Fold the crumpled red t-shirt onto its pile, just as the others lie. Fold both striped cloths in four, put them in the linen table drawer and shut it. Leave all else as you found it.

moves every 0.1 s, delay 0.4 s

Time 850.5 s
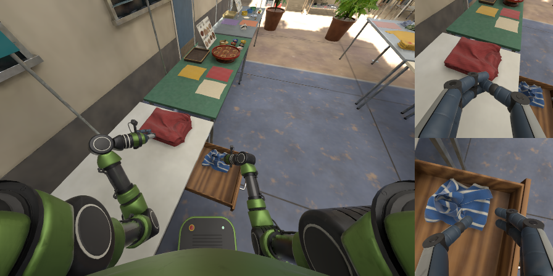C556 R537716354511590543599493491040t500471646i512528647m488528647e555660243 L424645357508564576599500489000t500501640i512500645m488500645e437659255 E500555

Lt500497498i500503498m500503498
Lt500483491i500514492m500514492
Lt500474484i500522486m500522486
Lt500478487i500519489m500519489
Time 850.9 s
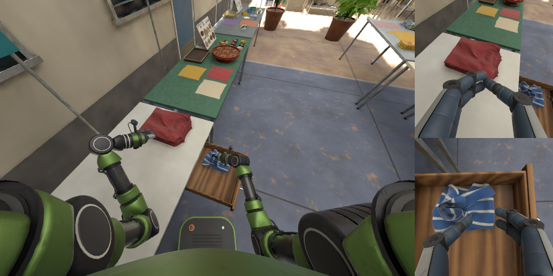C556 R533718355514591540595498470040t500471646i512528647m488528647e555660242 L424645357508564576599500489000t500508643i512496647m488496647e437659255 E500555

Lt500488493i500512493m500512493
Lt500494497i500506497m500506497
Lt500500501i500502500m500502500
Lt500505503i500497502m500497502
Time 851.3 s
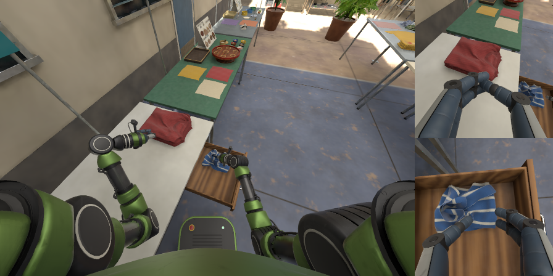C556 R532719355514591540594500466040t500471646i512528647m488528647e555660242 L424645357508564576599500489000t500500639i512501644m488501644e437659255 E500555

R498499499500501500500 Lt500508503i500495502m500495502 B500498500
R496499499 B501496501
R495499498 B501494501
R494500498 B501493501
R492500497 Lt500490496i500509496m500509496 B502491501
R489500496 Lt500478488i500519490m500519490 B502490501
R488500496 Lt500474484i500522487m500522487 B502489502
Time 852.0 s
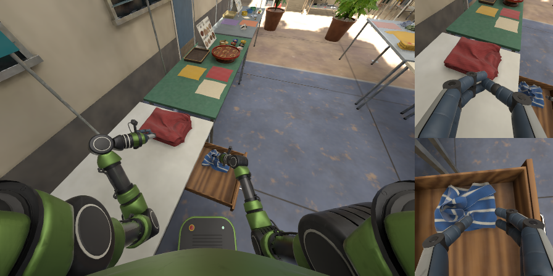C556 R531719355515591539594500466040t500471646i512528647m488528647e555660242 L424645357508564576599500489000t500506641i512496646m488496646e438659255 E500555

R487500496 Lt500483489i500515491m500515491 B502488502
R485499496 Lt500491495i500509495m500509495 B502486502
R484499496 Lt500497498i500504498m500504498 B502485502
R483499495500501500500 Lt500503502i500499501m500499501 B503485502
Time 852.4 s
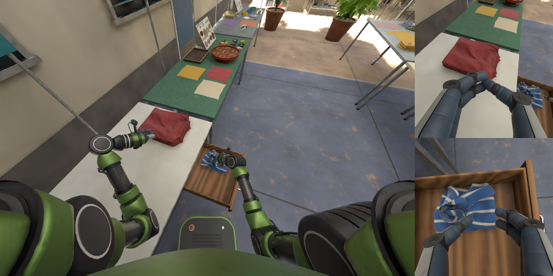C556 R529719354515591539594500466040t500471646i512528647m488528647e555660242 L424645357508564576599500489000t500503640i512499645m488499645e438659255 E500555

R483499495 Lt500508504i500495503m500495503 B503485502
R482500495 B503484502
R481499495 B503483502
R481499495 B503483502
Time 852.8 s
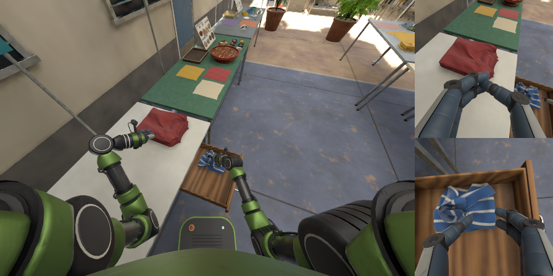C556 R524719353515591539594500466040t500471646i512528647m488528647e555660242 L424645357508564576599500489000t500501639i512500644m488500644e438659255 E500555

R481499495 Lt500497498i500503498m500503498 B503484503
R481500495501501500500 Lt500484491i500514492m500514492 B503484503
R481500495 Lt500474483i500522486m500522486 B503484502
R482500495 Lt500478486i500519489m500519489 B503484502
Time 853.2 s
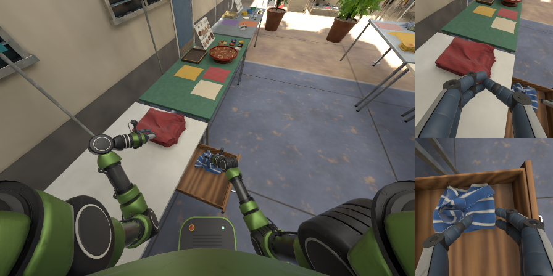C556 R518719352515591539594499465040t500471646i512528647m488528647e555660242 L424645357508564576599500489000t500507642i512496647m488496647e438659255 E500555

R483499495 Lt500488493i500512494m500512494 B503485502
R483499495 Lt500494497i500506497m500506497 B502486502
R484499496 Lt500500501i500502500m500502500 B502487502
R485499496 Lt500505503i500497502m500497502 B502488502
